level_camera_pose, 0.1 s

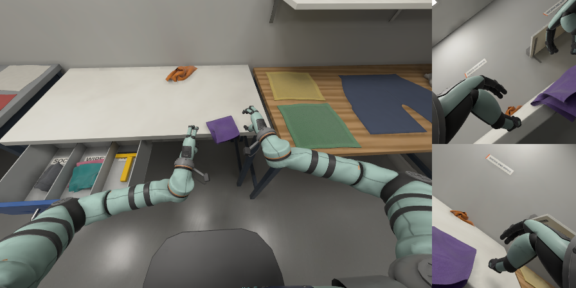R 123 419 409, -29 67 68, -4 -72 69, 44, tips 12 11 104, 18 67 106, 3 67 105. L -72 448 344, 16 48 86, 3 87 -49, 53, tips 13 -7 104, 18 -72 105, 3 -72 105. Base. Head -3 45. Camera 1310, 1 82 57, 100 -1 0
R531605352471567568496428569044t500500500i500500500m500500500 L482612336516548586503587451053t500500500i500500500m500500500 B500500500 E500500

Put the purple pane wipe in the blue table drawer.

R534602354474570566496431572044 L487613332505548588505587452057t500504500i500496500m500496500
